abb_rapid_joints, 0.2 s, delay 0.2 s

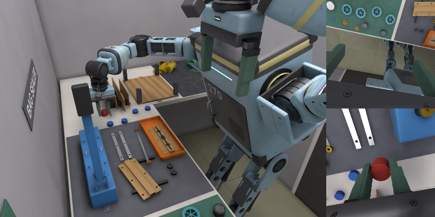R joints 102 52 -87 96 85 -87 -47, 512 -310 954, 1 -1 -100, 100 1 1, 28. L joints 170 52 -105 100 134 -115 54, 334 289 1344, 0 0 -100, 0 -100 0, 110. Torso joints 466. Base. Camera 592 634 1529, -31 -79 -53, -93 37 -1
T_ROB_R: MoveAbsJ [101.7,52.4,-87.3,95.7,84.9,-87.5,-47.1], vmax, fine, tool0;
T_ROB_R: g_MoveTo 27.8;
T_ROB_L: MoveAbsJ [169.8,51.6,-104.9,100.5,134.4,-115.4,54.3], vmax, fine, tool0;
T_ROB_L: g_MoveTo 110.0;
Set_torso [465.7];
Set_base [0.0,0.0,0.0];

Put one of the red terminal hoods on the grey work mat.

T_ROB_R: MoveAbsJ [94.3,56.9,-89.6,99.0,79.9,-80.1,-47.4], vmax, fine, tool0;
T_ROB_R: g_MoveTo 0.1;
T_ROB_L: MoveAbsJ [169.9,51.6,-104.9,100.4,134.4,-115.5,54.2], vmax, fine, tool0;
Set_base [0.0,0.2,0.0];
